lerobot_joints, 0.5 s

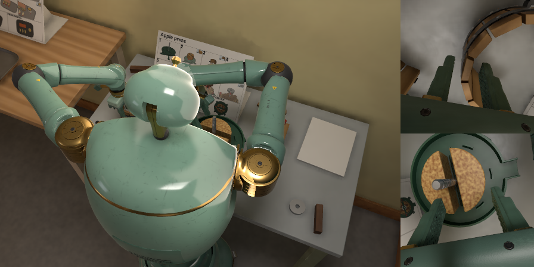R joints 101 8 -96 109 144 -127 68, 340 -38 1007, -5 -33 -94, -98 20 -1, 60. L joints 98 58 -119 110 102 -75 152, 421 308 863, -1 1 -100, 98 -22 -1, 33. Torso joints 337. Base. Camera -357 -201 2015, 53 13 -84, 21 -98 -2
{"right_j1.pos": 100.8, "right_j2.pos": 8.1, "right_j3.pos": -96.1, "right_j4.pos": 109.2, "right_j5.pos": 143.8, "right_j6.pos": -127.4, "right_j7.pos": 67.9, "right_grip.pos": 54, "left_j1.pos": 97.9, "left_j2.pos": 58.4, "left_j3.pos": -119.3, "left_j4.pos": 109.8, "left_j5.pos": 101.5, "left_j6.pos": -75.4, "left_j7.pos": 152.0, "left_grip.pos": 30, "t1.pos": 337.1, "forward.pos": 0.0, "left.pos": 0.0, "turn_left.pos": 0.0}

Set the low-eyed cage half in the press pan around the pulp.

{"right_j1.pos": 101.1, "right_j2.pos": 28.0, "right_j3.pos": -89.2, "right_j4.pos": 114.9, "right_j5.pos": 144.4, "right_j6.pos": -132.1, "right_j7.pos": 56.8, "right_grip.pos": 54, "left_j1.pos": 97.0, "left_j2.pos": 58.2, "left_j3.pos": -119.3, "left_j4.pos": 109.5, "left_j5.pos": 100.2, "left_j6.pos": -74.4, "left_j7.pos": 152.0, "left_grip.pos": 30, "t1.pos": 336.6, "forward.pos": 0.0, "left.pos": 0.0, "turn_left.pos": 0.0}
